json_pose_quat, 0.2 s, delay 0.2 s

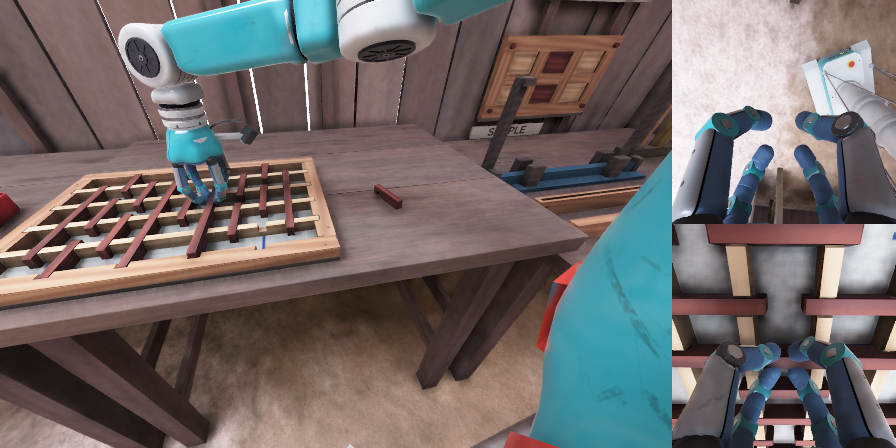R 583 -160 39, 0 1 -100, -23 97 1, 14, tips 0 -13 122, 14 0 122, 0 14 122, -14 0 123. L 389 303 226, -1 0 -100, 41 -91 0, 31, tips 0 22 123, 22 0 123, 0 -22 123, -22 0 123. Base. Head -43 38. Camera 140 -59 277, 58 -54 -61, -68 -73 0
{"right": {"position": [0.583, -0.160, 0.039], "rotation": [0.001, -0.118, 0.993, 0.005], "gripper": 0.014, "thumb": [0.000, -0.013, 0.122], "index": [0.014, 0.000, 0.122], "middle": [0.000, 0.014, 0.122], "ring": [-0.014, 0.000, 0.123]}, "left": {"position": [0.389, 0.303, 0.226], "rotation": [0.000, -0.978, -0.209, 0.005], "gripper": 0.031, "thumb": [0.000, 0.022, 0.123], "index": [0.022, 0.000, 0.123], "middle": [0.000, -0.022, 0.123], "ring": [-0.022, 0.000, 0.123]}, "base": [0.000, 0.000, 0.000], "head": [-0.752, 0.658]}

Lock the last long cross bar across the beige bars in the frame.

{"right": {"position": [0.582, -0.160, 0.022], "rotation": [0.001, -0.117, 0.993, 0.004], "gripper": 0.000, "thumb": [0.000, 0.009, 0.106], "index": [-0.018, 0.000, 0.097], "middle": [-0.002, -0.019, 0.096], "ring": [0.021, 0.000, 0.095]}, "left": {"position": [0.388, 0.303, 0.226], "thumb": [0.000, 0.023, 0.123], "index": [0.023, 0.000, 0.123]}}
